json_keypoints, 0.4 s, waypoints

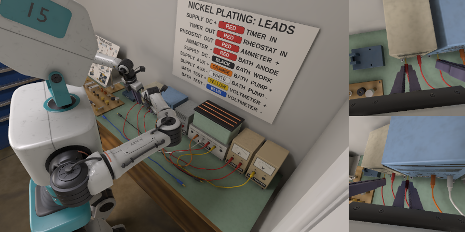R 484 255 64, 21 56 -80, 26 -82 -50, 11. L 450 359 68, 26 8 -96, 30 -95 0, 11. Base. Camera 99 -598 778, 42 66 -63, 87 -49 7
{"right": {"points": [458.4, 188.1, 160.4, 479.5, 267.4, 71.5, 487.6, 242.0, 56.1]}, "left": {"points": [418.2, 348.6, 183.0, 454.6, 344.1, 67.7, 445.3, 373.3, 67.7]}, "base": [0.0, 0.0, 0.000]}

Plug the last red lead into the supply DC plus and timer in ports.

{"right": {"points": [469.0, 191.3, 160.9, 491.6, 266.2, 69.4, 497.0, 249.7, 59.4]}, "left": {"points": [429.3, 352.0, 182.5, 464.6, 352.7, 67.4, 458.6, 371.7, 67.4]}, "base": [0.2, 0.0, 0.000]}
